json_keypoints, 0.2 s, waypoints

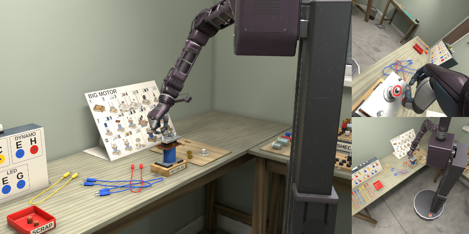R 399 -270 147, 0 0 -100, 50 86 0, 6, tips 14 25 90, 15 51 92, 5 37 54, -9 35 48, -18 35 44. Base. Camera 84 1118 599, 17 -95 -26, -98 -18 0
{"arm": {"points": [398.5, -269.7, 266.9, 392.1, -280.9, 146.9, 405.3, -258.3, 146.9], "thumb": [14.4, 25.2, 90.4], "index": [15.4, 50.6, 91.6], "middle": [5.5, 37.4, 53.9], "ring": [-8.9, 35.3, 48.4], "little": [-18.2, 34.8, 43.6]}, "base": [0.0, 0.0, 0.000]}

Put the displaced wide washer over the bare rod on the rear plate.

{"arm": {"points": [399.7, -267.7, 273.3, 394.0, -275.6, 153.3, 405.6, -259.4, 153.3], "thumb": [14.7, 30.1, 88.3], "index": [16.0, 47.1, 90.0], "middle": [5.5, 37.5, 53.8], "ring": [-9.0, 35.5, 48.3], "little": [-17.9, 34.9, 43.5]}, "base": [0.1, 0.1, 0.000]}
